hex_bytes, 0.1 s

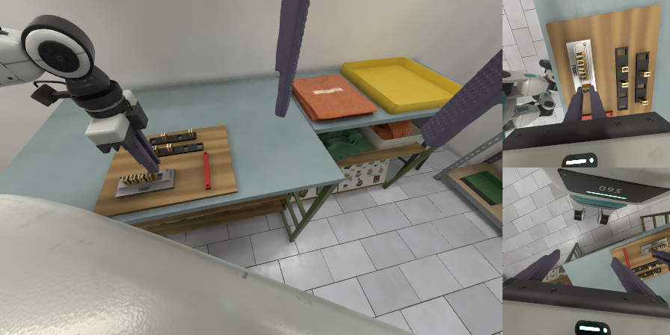R 100 96 138, 0 100 0, -95 0 31, 128. L -255 342 271, 1 100 1, -21 -1 98, 16. Base. Camera 430, 0 79 61, 100 0 0

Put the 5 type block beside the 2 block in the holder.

8008008008008008000007FE7FA820800800800FFC800800800
